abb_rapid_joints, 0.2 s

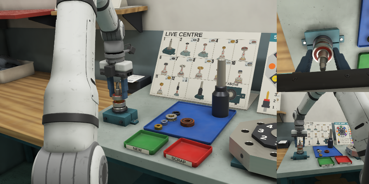R joints -32 26 95 0 58 29, 524 290 101, 0 0 -100, 5 -100 0, 46. Torso joints 425. Base. Camera -218 -379 446, 75 58 -32, 60 -80 -6
MoveAbsJ [-32.1,26.4,95.3,-0.1,58.3,29.0], vmax, fine, tool0;
g_MoveTo 46.1;
Set_torso [424.7];
Set_base [0.0,0.0,0.0];

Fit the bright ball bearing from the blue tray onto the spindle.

MoveAbsJ [-32.1,26.5,95.3,-0.1,58.1,29.0], vmax, fine, tool0;
g_MoveTo 36.2;
